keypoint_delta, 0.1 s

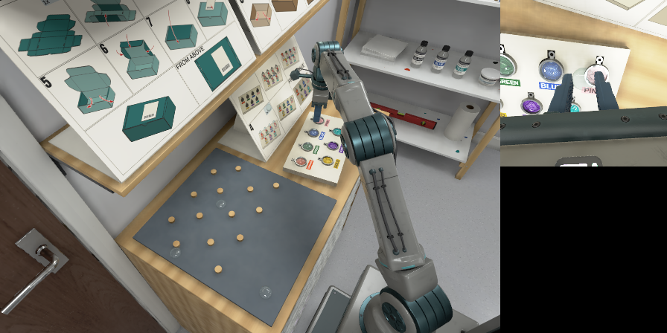R 203 701 827, 0 100 -1, 20 1 98, 27. Base. Camera 763, -3 76 65, 100 4 0

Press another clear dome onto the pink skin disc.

R513503513499499510495499491 B500500500
